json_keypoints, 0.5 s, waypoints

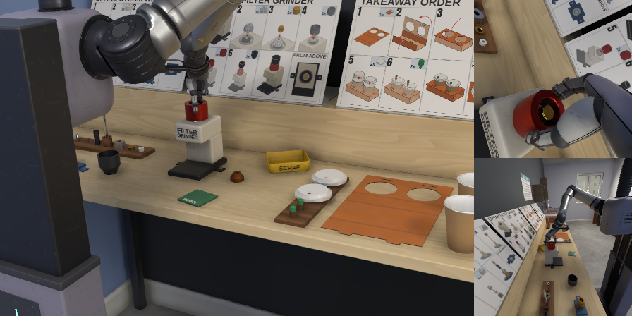R 475 -18 173, 0 0 -100, 87 49 0, 54, tips 13 5 105, 20 72 106, 5 72 105, -8 34 55. Base. Camera -827 -889 603, 81 47 -35, 49 -87 -5
{"arm": {"points": [474.8, -18.3, 293.2, 442.7, -36.5, 173.1, 507.8, -0.4, 173.2], "thumb": [13.0, 5.1, 104.8], "index": [19.8, 72.5, 105.6], "middle": [5.4, 71.9, 105.4], "ring": [-8.2, 33.5, 54.8]}, "base": [0.0, 0.0, 0.000]}

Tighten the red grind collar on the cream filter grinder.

{"arm": {"points": [474.9, -17.7, 293.7, 450.2, -31.7, 173.6, 500.4, -3.9, 173.7], "thumb": [15.0, 40.4, 97.7], "index": [18.9, 55.1, 103.7], "middle": [4.4, 53.6, 101.3], "ring": [-8.1, 34.1, 48.9]}, "base": [0.0, 0.1, 0.000]}
